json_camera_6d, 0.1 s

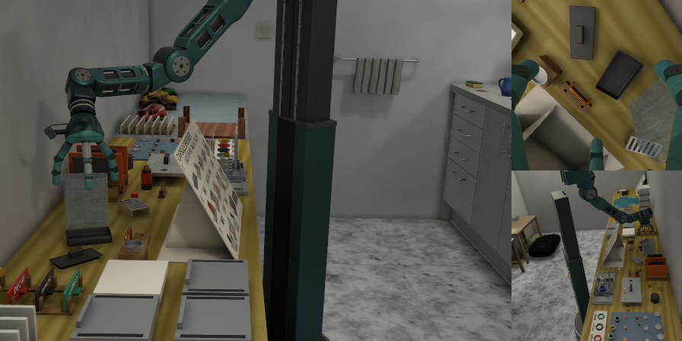R -410 22 1523, 2 99 12, -32 -11 94, 143, tips 0 -80 153, 69 40 153, -69 40 153. Base. Camera 620, 3 -96 -27
{"arm": {"position": [-0.410, 0.022, 1.523], "rotation": [-0.949, 0.056, -0.312, -0.316, -0.110, 0.942], "gripper": 0.143, "thumb": [0.000, -0.080, 0.153], "index": [0.069, 0.040, 0.153], "middle": [-0.069, 0.040, 0.153]}, "base": [0.000, 0.000, 0.000]}

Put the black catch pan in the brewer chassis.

{"arm": {"position": [-0.410, 0.026, 1.524], "rotation": [-0.948, 0.055, -0.313, -0.317, -0.110, 0.942], "gripper": 0.143, "thumb": [0.000, -0.079, 0.152], "index": [0.068, 0.040, 0.153], "middle": [-0.069, 0.040, 0.153]}, "base": [0.000, 0.000, 0.001]}
